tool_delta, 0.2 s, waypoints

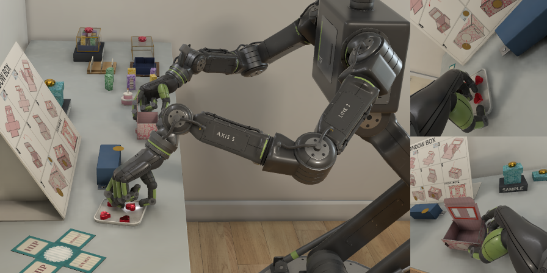R -123 718 1740, -1 64 -77, -100 -1 1, 31, tips 15 20 124, 15 88 125, 6 45 63, -10 43 56, -22 42 51. L -131 753 1291, 5 97 -24, 98 0 22, 16, tips 16 -25 106, 17 -69 108, 7 -43 74, -9 -40 66, -21 -39 60. Base. Camera 1576, 1 41 91, 100 -4 0

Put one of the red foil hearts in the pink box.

R500500500500500500485t501510499i501491501m500500501r500500500l500500500 L499500503500500500493t501495500i500505500m500500500r500500500l500500500 B500500500
